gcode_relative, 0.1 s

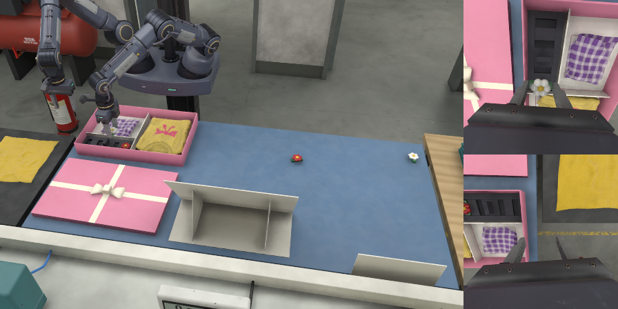R 466 -314 172, 1 0 -100, 9 -100 0, 63. L 525 -97 123, 1 0 -100, -100 3 -1, 49. Base. Camera 1728 592 1213, -72 -12 -69, -16 99 0

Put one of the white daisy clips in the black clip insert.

T2 G91 G1 X-1.6 Y-17.9 Z-3.8 A0.0 B0.0 C0.0 S44.5
